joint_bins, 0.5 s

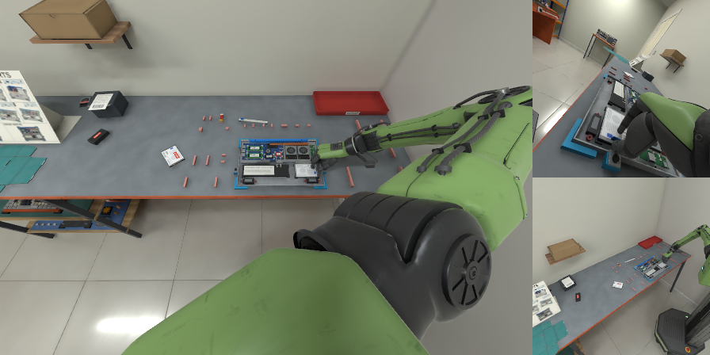R joints -52 91 88 38 57, 348 -426 32, 11 19 -98, 65 73 22, 6, tips 15 31 125, 15 60 125, 6 44 74, -10 41 66. Torso joints 697. Base. Camera 108 -36 636, 44 -27 -86, -53 -85 0

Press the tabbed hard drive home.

128 129 128 128 129 14 129 136 127 128 128 128 128 128 128 128 128 128 133 128 128 128
